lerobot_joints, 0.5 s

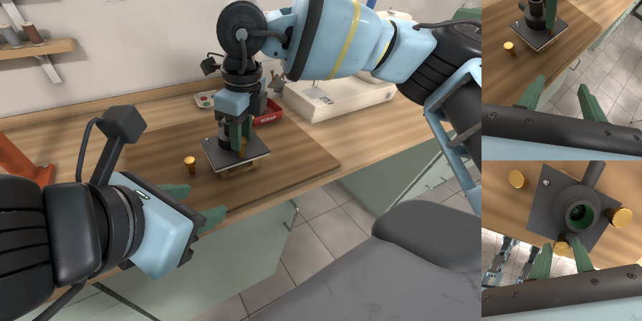R joints 130 43 -89 103 -79 97 28, 495 -207 1027, 0 0 -100, 54 -84 0, 33. L joints 101 16 -60 136 -121 88 46, 361 -67 1062, 36 -64 -68, -88 -48 -1, 56. Torso joints 401. Base. Head -29 45. Camera 188 -39 1308, 63 -34 -70, -48 -88 0
{"right_j1.pos": 130.1, "right_j2.pos": 43.3, "right_j3.pos": -89.2, "right_j4.pos": 103.3, "right_j5.pos": -78.5, "right_j6.pos": 96.9, "right_j7.pos": 28.0, "right_grip.pos": 30, "left_j1.pos": 100.9, "left_j2.pos": 16.0, "left_j3.pos": -60.5, "left_j4.pos": 135.6, "left_j5.pos": -120.9, "left_j6.pos": 88.2, "left_j7.pos": 46.4, "left_grip.pos": 51, "t1.pos": 400.6, "forward.pos": 0.0, "left.pos": 0.0, "turn_left.pos": 0.0, "pan.pos": -28.5, "tilt.pos": 44.6}

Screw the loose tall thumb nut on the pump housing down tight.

{"right_j1.pos": 128.3, "right_j2.pos": 43.2, "right_j3.pos": -86.4, "right_j4.pos": 103.2, "right_j5.pos": -79.5, "right_j6.pos": 98.7, "right_j7.pos": -35.6, "right_grip.pos": 30, "left_j1.pos": 101.2, "left_j2.pos": 15.9, "left_j3.pos": -60.3, "left_j4.pos": 135.6, "left_j5.pos": -120.7, "left_j6.pos": 88.4, "left_j7.pos": 46.5, "left_grip.pos": 51, "t1.pos": 399.3, "forward.pos": 0.1, "left.pos": 0.0, "turn_left.pos": 0.0, "pan.pos": -28.5, "tilt.pos": 44.6}
